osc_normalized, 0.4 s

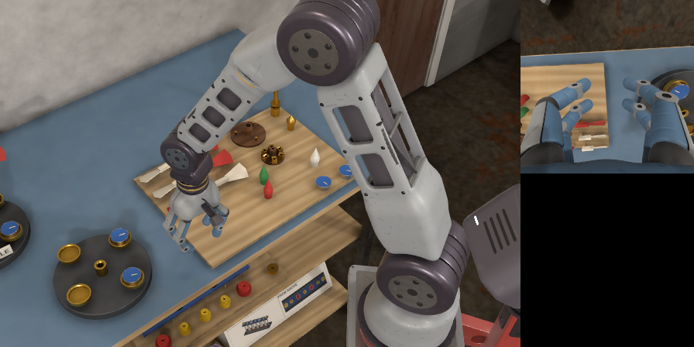R 696 -147 898, 1 -1 -100, 72 69 0, 45, tips 18 -31 147, 18 31 147, -18 31 147, -18 -31 147. Camera 484 620 1906, 8 -68 -73, -99 -12 0

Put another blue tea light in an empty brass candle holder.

[-0.423, -0.379, -0.029, 0.005, 0.007, 0.015, 0.28, 0.000, 0.000, 0.000, 0.000, 0.000, 0.000, 0.000, 0.000, 0.000, 0.000, 0.000, 0.000]
